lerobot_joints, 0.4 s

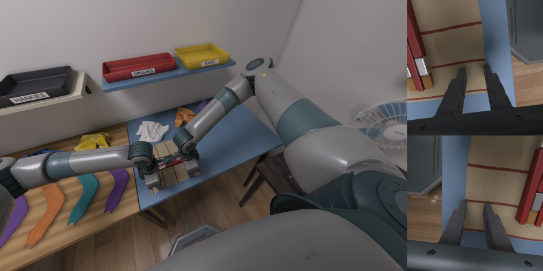R joints 90 23 -121 124 71 -65 15, 432 -88 13, 0 0 -100, 100 0 0, 30. L joints 72 26 -99 122 67 -85 9, 431 65 13, 0 0 -100, -100 0 0, 31. Torso joints 709. Base. Head -23 49. Camera 127 -30 651, 60 -25 -76, -38 -92 0
{"right_j1.pos": 90.1, "right_j2.pos": 23.3, "right_j3.pos": -121.3, "right_j4.pos": 124.0, "right_j5.pos": 71.0, "right_j6.pos": -64.8, "right_j7.pos": 14.8, "right_grip.pos": 23, "left_j1.pos": 72.1, "left_j2.pos": 26.2, "left_j3.pos": -99.1, "left_j4.pos": 122.4, "left_j5.pos": 67.2, "left_j6.pos": -84.8, "left_j7.pos": 8.7, "left_grip.pos": 24, "t1.pos": 709.4, "forward.pos": 0.0, "left.pos": 0.0, "turn_left.pos": 0.0, "pan.pos": -22.6, "tilt.pos": 49.2}

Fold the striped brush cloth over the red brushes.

{"right_j1.pos": 90.2, "right_j2.pos": 23.4, "right_j3.pos": -121.2, "right_j4.pos": 122.8, "right_j5.pos": 71.9, "right_j6.pos": -64.4, "right_j7.pos": 13.3, "right_grip.pos": 15, "left_j1.pos": 72.2, "left_j2.pos": 26.2, "left_j3.pos": -98.9, "left_j4.pos": 121.3, "left_j5.pos": 67.4, "left_j6.pos": -84.4, "left_j7.pos": 7.7, "left_grip.pos": 16, "t1.pos": 709.2, "forward.pos": 0.0, "left.pos": 0.0, "turn_left.pos": 0.0, "pan.pos": -22.6, "tilt.pos": 49.2}
